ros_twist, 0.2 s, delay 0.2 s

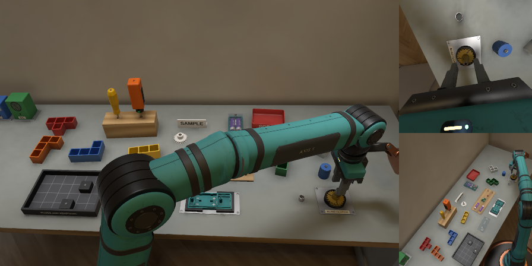R 756 186 77, 0 0 -100, 17 99 0, 37. Base. Camera 308 -332 846, 9 73 -68, 98 -17 -5

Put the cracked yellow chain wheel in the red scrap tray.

twist: {linear: {x: -0.002, y: 0.001, z: -0.054}, angular: {x: 0.00, y: 0.00, z: 0.00}}
gripper: {position: 0.037}
cmd_vel: {linear: {x: 0.000, y: 0.000}, angular: {z: 0.00}}
